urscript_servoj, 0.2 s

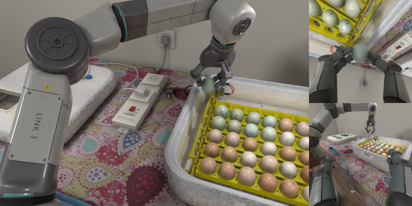R joints 67 51 -18 132 122 -54 62, 559 -55 237, 1 99 -12, 100 -1 1, 126, tips 0 -75 146, 12 74 147, -12 74 147. L joints -2 136 18 67 -66 86 160, 692 553 194, 5 33 -94, -96 29 5, 32, tips 0 24 145, 12 -26 147, -12 -24 146. Torso joints 41. Camera 320 57 598, 28 73 -62, 92 -40 -5
servoj([1.1641, 0.8837, -0.3066, 2.2988, 2.1226, -0.9482, 1.0746]) # right
rq_move(0) # right
set_thumb([0.000, -0.075, 0.146]) # right
set_index([0.012, 0.074, 0.147]) # right
set_middle([-0.012, 0.074, 0.147]) # right
servoj([-0.0346, 2.3725, 0.3192, 1.1654, -1.1558, 1.5076, 2.7849]) # left
rq_move(189) # left
set_thumb([0.000, 0.024, 0.145]) # left
set_index([0.012, -0.026, 0.147]) # left
set_middle([-0.012, -0.024, 0.146]) # left
set_torso([0.041])

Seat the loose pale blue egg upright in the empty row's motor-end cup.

servoj([1.1653, 0.8833, -0.3065, 2.2993, 2.1229, -0.9480, 1.0755]) # right
servoj([-0.2413, 2.4700, 0.4072, 0.9163, -1.1066, 1.5079, 2.7201]) # left
rq_move(220) # left
set_thumb([0.000, 0.016, 0.142]) # left
set_index([0.012, -0.018, 0.145]) # left
set_middle([-0.012, -0.018, 0.145]) # left
